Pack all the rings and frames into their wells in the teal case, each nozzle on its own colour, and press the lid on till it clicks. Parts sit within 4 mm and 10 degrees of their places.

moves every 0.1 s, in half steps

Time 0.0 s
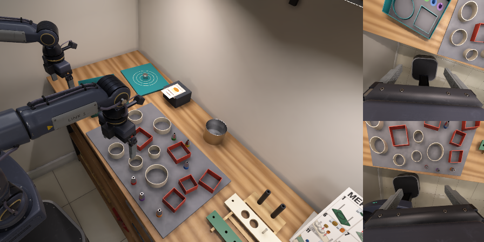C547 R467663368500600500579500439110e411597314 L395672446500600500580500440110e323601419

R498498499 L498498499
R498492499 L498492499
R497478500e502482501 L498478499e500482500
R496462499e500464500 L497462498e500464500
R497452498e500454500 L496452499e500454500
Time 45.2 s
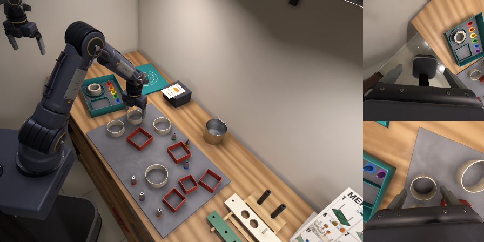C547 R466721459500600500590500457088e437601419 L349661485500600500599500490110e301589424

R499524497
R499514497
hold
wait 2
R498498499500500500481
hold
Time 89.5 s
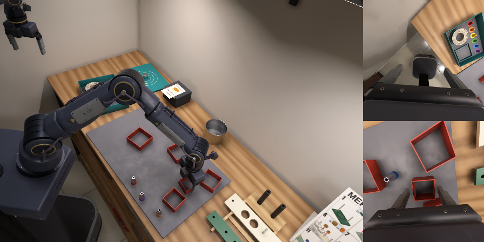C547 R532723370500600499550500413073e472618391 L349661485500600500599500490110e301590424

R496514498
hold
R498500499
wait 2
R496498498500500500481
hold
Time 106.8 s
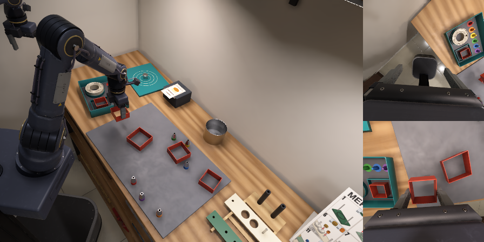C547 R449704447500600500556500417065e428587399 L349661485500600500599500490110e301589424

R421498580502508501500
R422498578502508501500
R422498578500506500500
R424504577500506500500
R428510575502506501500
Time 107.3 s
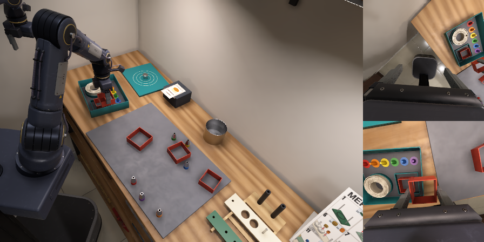C547 R429705469500600499550499414065e418591414 L349661485500600500599500490110e301589424

R443518557502504501500
R457526540
R473528525
R488524512
R497518503
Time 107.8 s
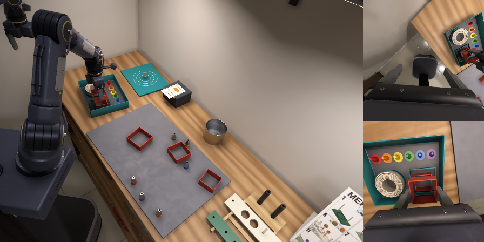C547 R419711479500600500549500413065e412596424 L349661485500600500599500490110e301589424

R499512497
R499506497
hold
hold
hold
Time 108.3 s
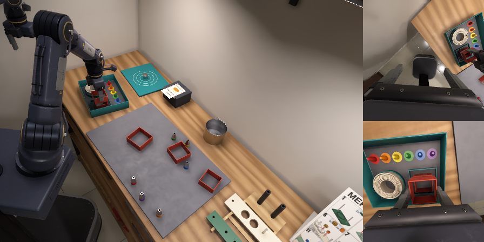C547 R419713479500600500549500413065e412597426 L349661485500600500599500490110e301589424

R496504500500500491500
R493510501498500481500
R491514500497500479500
R496512500497500483500
R498510499498500490500
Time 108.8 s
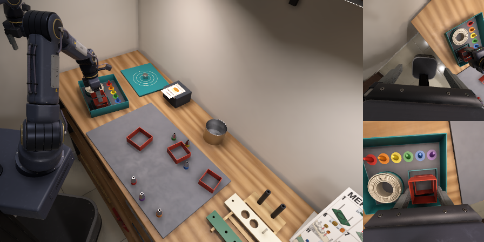C547 R418716480513599498548491413065e403599429 L349661485500600500599500490110e301589424

R501506498
R506506496
R510506493
R507506494500500504500
R503506497503500508500
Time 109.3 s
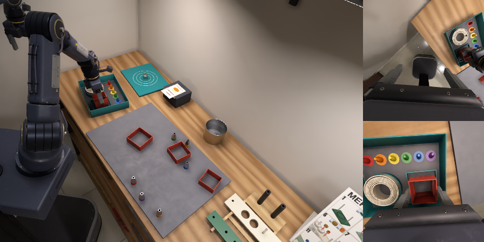C547 R419718479512599498548492413065e403600430 L349661485500600500599500490110e301589424

R501508498505500513500
R501512498505500518500
R500514500504500515500
R498516499502500510500
R498520499
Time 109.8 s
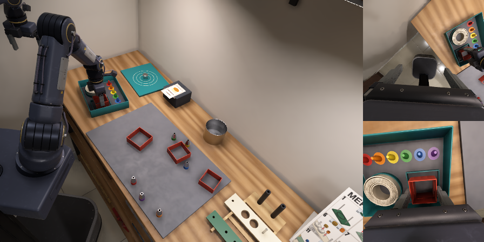C547 R419722479501600501549500413065e411601431 L349661485500600500599500490110e301589424

R499522497
R499520497
R498512499
R499506497
hold
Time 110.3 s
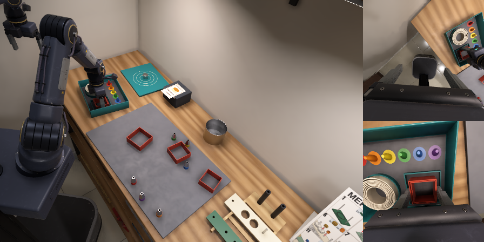C547 R419726479501600501549500413065e412603433 L349661485500600500599500490110e301589424

hold
hold
hold
R501500498
hold
hold
R501500498500500500521
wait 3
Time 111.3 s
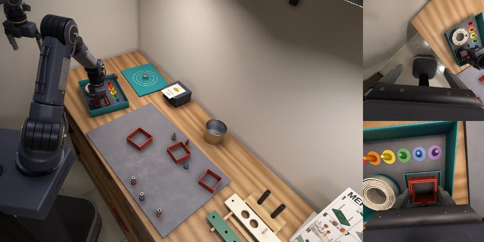C547 R419726479500600500548500413079e412604433 L349661485500600500599500490110e301589424

hold
hold
R499490497
R499474497
R502454496
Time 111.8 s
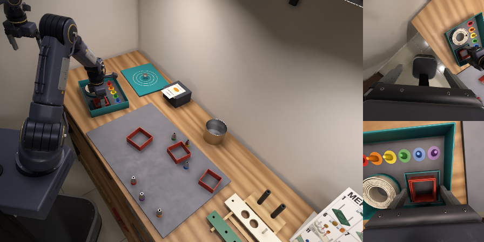C547 R419723479501600500549500413086e412602432 L349661485500600500599500490110e301589424

R504436495
R521434483
R545446464500498500500
R569464446500494500500
R585478436500492500500
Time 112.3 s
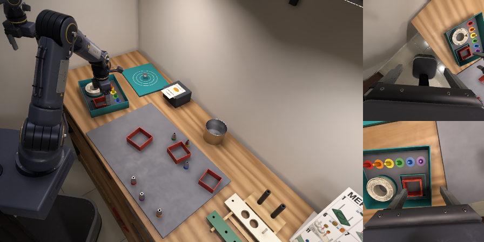C547 R430710471500600501551501414086e417594419 L349661485500600500599500490110e301589424

R592490430500492500500
R592496430500492500500
R593500428500490500500
R590500429500490500500
R590498429501492498500
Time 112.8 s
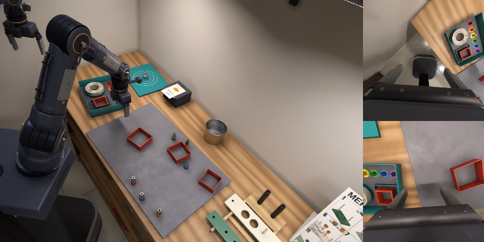C547 R454709453500600502558501419086e430591407 L349661485500600500599500490110e301589424

R590498429499492497500
R592498430498492499500
R594498431500492500500
R592498430500490500500
R590498429498490499500
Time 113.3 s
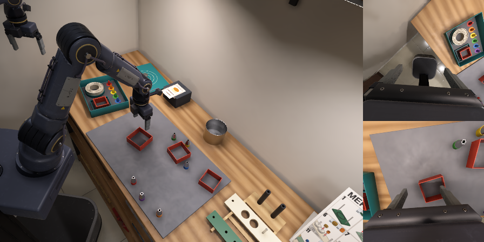C547 R479709434500600501564501424086e439592399 L349661485500600500599500490110e301589424

R587498430498492499500
R592498430501492498500
R593498428500492500500
R590500429500490500500
R590500429500490500500
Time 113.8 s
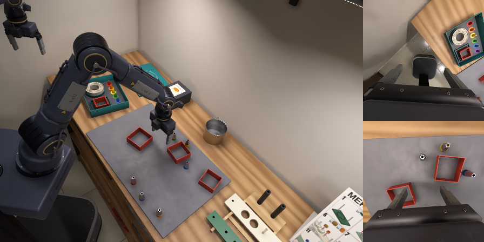C547 R503709416499600501570501429086e448596396 L349661485500600500599500490110e301589424

R590498429501492498500
R593496428499492497500
R590498429498490499500
R592498430500490500500
R590498429501492498500
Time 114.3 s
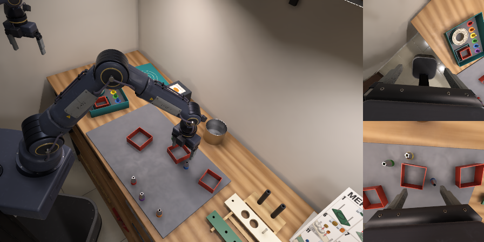C547 R528709398499600501576501435086e461606394 L349661485500600500599500490110e301589424

R589498431501492498500
R589500431501492498500
R589502431498492499500
R580508436498492499500
R570514444501494498500
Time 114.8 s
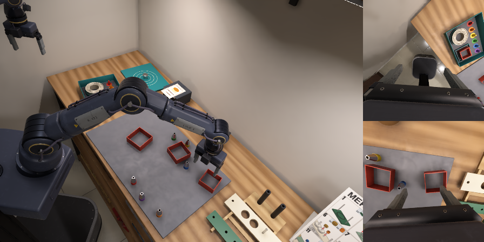C547 R550710380499600500581501441086e476623387 L349661485500600500599500490110e301589424

R553522456
R534524474
R515524487
R504518495
R499512497
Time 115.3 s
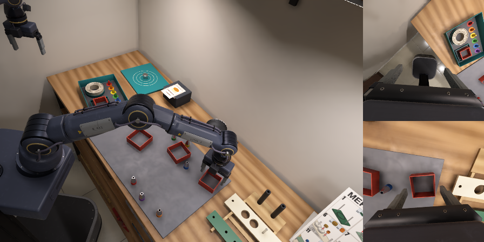C547 R557717376500600501581501441086e482635383 L349661485500600500599500490110e301589424

R499504497
R499500497
hold
hold
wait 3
R496496500
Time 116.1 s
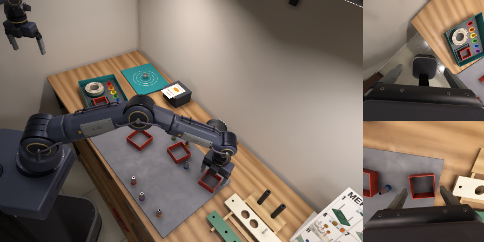C547 R557717375500600501581501441086e482636383 L349661485500600500599500490110e301589424

hold
R496496498
hold
hold
R494510499
R493522501498498499500
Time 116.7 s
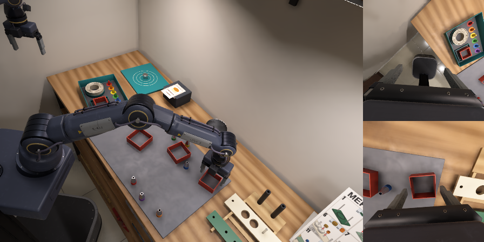C547 R556718376500600501581501441086e482635383 L349661485500600500599500490110e301589424

R496530500
R498528499
R496522498
R496514498
R498506499
